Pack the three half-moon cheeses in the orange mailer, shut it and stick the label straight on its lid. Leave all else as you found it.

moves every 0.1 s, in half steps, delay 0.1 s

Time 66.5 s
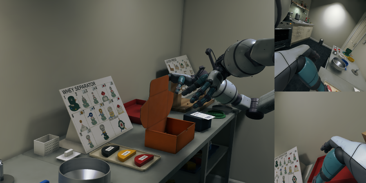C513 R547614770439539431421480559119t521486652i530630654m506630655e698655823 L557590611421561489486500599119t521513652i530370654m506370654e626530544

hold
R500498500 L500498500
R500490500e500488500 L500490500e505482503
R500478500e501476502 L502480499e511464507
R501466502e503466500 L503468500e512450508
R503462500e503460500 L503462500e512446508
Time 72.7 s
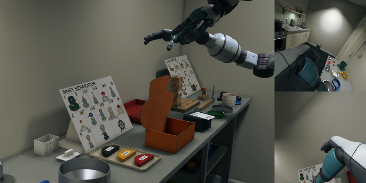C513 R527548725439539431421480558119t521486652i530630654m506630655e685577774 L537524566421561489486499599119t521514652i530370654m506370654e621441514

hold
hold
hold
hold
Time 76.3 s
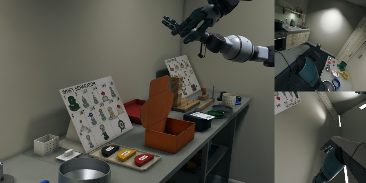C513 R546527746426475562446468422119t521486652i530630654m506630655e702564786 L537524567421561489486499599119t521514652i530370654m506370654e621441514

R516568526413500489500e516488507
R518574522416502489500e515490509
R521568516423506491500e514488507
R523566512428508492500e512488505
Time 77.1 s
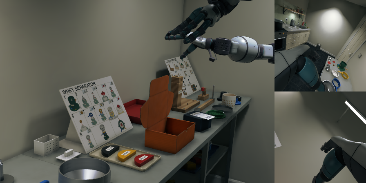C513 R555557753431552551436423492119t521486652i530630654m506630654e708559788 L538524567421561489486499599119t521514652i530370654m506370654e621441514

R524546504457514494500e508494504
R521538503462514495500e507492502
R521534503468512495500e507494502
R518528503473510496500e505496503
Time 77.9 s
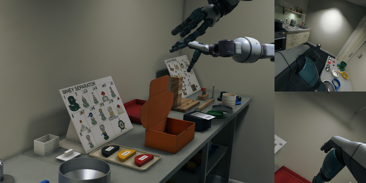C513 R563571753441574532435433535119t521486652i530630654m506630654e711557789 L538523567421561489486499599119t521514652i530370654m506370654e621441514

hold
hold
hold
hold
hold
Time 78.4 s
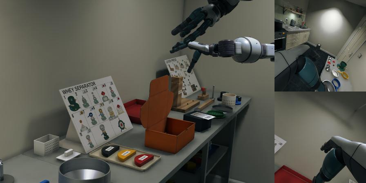C513 R563572753441574532435433535119t521486652i530630654m506630654e711558789 L538524567421561489486499599119t521514652i530370654m506370654e621441514

L500504497502500499500
L502510496505498496500
L504516492511496494500e505504491
L504522489516494492500e509506485
L505526488520492489500e511510478
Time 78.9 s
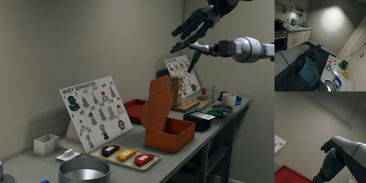C513 R563572753441574532435433535119t521486652i530630654m506630654e711557789 L538526566423564491484495599119t521514652i530370654m506370654e622442511

L508534488523490487500e510516474
L510540490527490486500e511520470
R500498500 L512542493533488483500e515522464
L515544496537486482500e517524460
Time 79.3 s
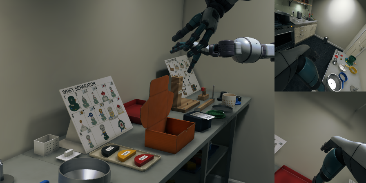C513 R563572753441574532435433535119t521486652i530630654m506630654e711558789 L540534564430571497476480595119t521514652i530370654m506370654e624446505

L515548503543486480500e514530457
L516548510547484479500e516534453
L515544519552482481500e517538452
L516542526556480480500e517544452
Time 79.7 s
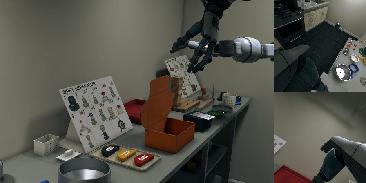C513 R563572753441574532435433535119t521486652i530630654m506630654e711557789 L544544566439578514461456581119t521514652i530370654m506370654e627453497

L514534535562480480500e518550449
L508524545566476482500e518554449
L504514551570474481500e516560450
L496504558573472481500e512566451
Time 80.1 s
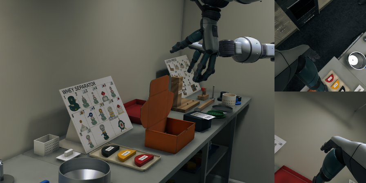C513 R563572753441574532435433535119t521486652i530630654m506630654e711558789 L546551575444574538443433547119t521514652i530370654m506370654e630463487

L486486561576470482500e512570451
L476474559577466480500e509576454
L464466553578464482500e507580458
L450452546578460482500e505586459
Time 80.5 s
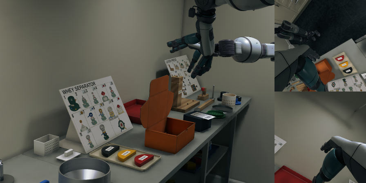C513 R563572753441574532435433535119t521486652i530630654m506630654e711558789 L543547589441555559429430494119t521514652i530370654m506370654e632477479

L440444537580458481500e502588465
L430442522580456478500e497594468
L418442508577454478500e496594473
L410446494575452475500e489596480
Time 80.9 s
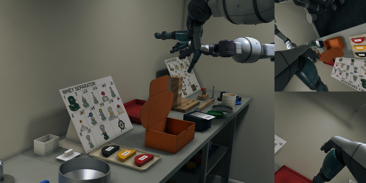C513 R563572753441574532435433535119t521486652i530630654m506630654e711557789 L529535596427531561432459439119t521514652i530370654m506370654e632493473

L404460481573452469500e484596487
L398472470570450466500e485590491
L397484463566450464500
L400508460561452460500
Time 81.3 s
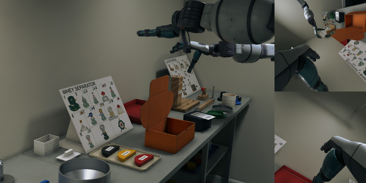C513 R563572753441574532435433535119t521486652i530630654m506630654e711558789 L509526591414523545456511411119t521514652i530370654m506370654e629511471

L404520459557454459500
L410540463554458456500
L416558471550460451500
L424572480545464448500
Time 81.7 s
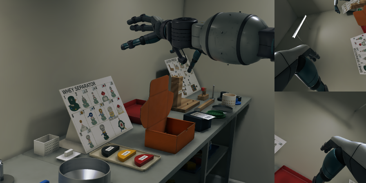C513 R563572753441574532435433535119t521486652i530630654m506630654e711558789 L492531583411534531490550414119t521514652i530370654m506370654e625523472

L434578492541468449500e462570529
L449588504536472447500e461568532
L463598515532476445500e463562533
L475594526528480446500e464556535
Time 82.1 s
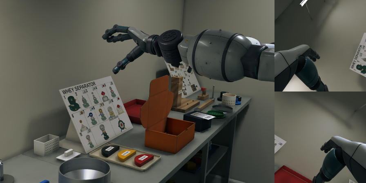C513 R563572753441574532435433535119t521486652i530630654m506630654e711558789 L479551581425561525536569437119t521514652i530370654m506370654e616539479

L484590534525484448500
L494588543522488451500
L504582549519492454500
L510570554517496455500
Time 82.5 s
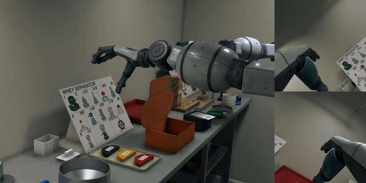C513 R563572753441574532435433535119t521486652i530630654m506630654e711557789 L477571589448580530566560454119t521514652i530370654m506370654e608548486

L516562551514498457500
L519556552512498461500
L522548549510500465500e476516528
L523540546509502470500e478514526
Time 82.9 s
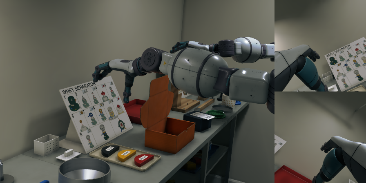C513 R563572753441574532435433535119t521486652i530630654m506630654e711557789 L481583598470588537580544460119t521514652i530370654m506370654e604553491

L520530540507502474500e481508521
L521526538505502478500
L517518530503502482500
L513512523504502486500
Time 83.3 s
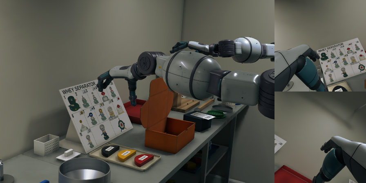C513 R563572753441574532435433535119t521486652i530630654m506630654e711557789 L487590608490590543588529461119t521514652i530370654m506370654e599556497

L510510515502502490500
L505506506
L501500502502500499500
hold
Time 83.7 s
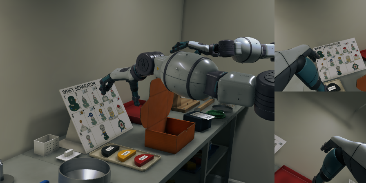C513 R563572753441574532435433535119t521486652i530630654m506630654e711557789 L489592611495590544589524461119t521514652i530370654m506370654e598557498

hold
Rt500502501i500498501m500498500 L503522503499502498500t500498501i500502501m500502500
Rt500505501i500494501m500494500 L504546507499502496500t500495501i500506501m500506500
Rt500508501i500492501m500491500 L505574512499502493500t500492501i500509501m500509500
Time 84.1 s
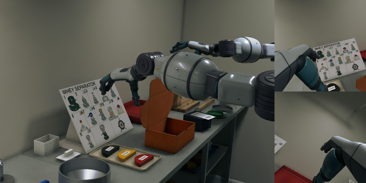C513 R563572753441574532435433535119t522488652i530628654m506629654e711557789 L489594611496590544589523460119t522512652i530372654m506371654e598558499

Rt500510501i500491500m500489500 L503584513501502492500t500490501i500509500m500511500e497526515
Rt500511500i500490500m500489500 L506594513501504492500t500489500i500509500m500511500e497528518
Rt500511500i500490500m500489500 L506594513501504492500t500489500i500510500m500511500
Rt500511500i500490500m500489500 L507594515501502492500t500489500i500510500m500511500
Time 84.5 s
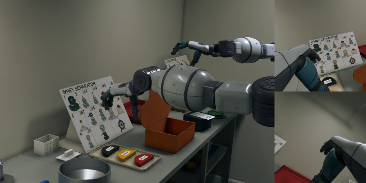C513 R563572753441574532435433535095t522501653i530615655m506616654e711557789 L490612614503590544589518458094t522499653i530384655m506384654e598564503

Rt500510500i500490500m500489500 L506592513501502492500t500490500i500511500m500511500
Rt500511500i500489500m500489500 L506592513501502492500t500489500i500511500m500511500
Rt500510500i500489500m500489500 L506588513499502493500t500498500i500501500m500501500
Rt500510500i500489500m500489500 L506574511501502494500t500489500i500506500m500503500
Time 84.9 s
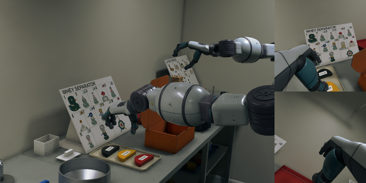C513 R563572753441574532435433535072t522512653i530604655m506603654e711557789 L492628616508589545589513457071t522488653i530397655m506397654e597571507

Rt500509500i500489500m500489500 L504552507500502497500t499500500i500502500m500502500
Rt500509500i500493500m500490500 L500526503t500497500i500504500m500504500
Rt500509500i500494500m500495500 Lt500494499i500505499m500503499
Rt500500499m500499500 Lt501484498i500510499m500505499
